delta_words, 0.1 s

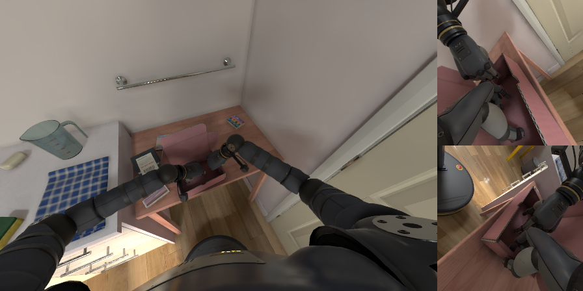R -4 651 382, 7 91 41, -87 25 -42, 0, tips 16 36 123, 16 56 125, 7 45 63, -10 43 56, -22 42 51. L -114 674 327, -12 97 20, -86 0 -51, 47, tips 17 -4 124, 15 -88 125, 6 -44 72, -10 -41 64, -21 -39 59. Base. Head -10 52. Camera 691, 0 79 62, 100 0 0

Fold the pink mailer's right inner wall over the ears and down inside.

R right 2 down 3 away 23 cw 1 tipright 1t503519492i504481491m500500500r500500500l500500500 L left 5 down 9 away 25 cw 2 close 2t498498500i500500501m500500500r500500499l500500500
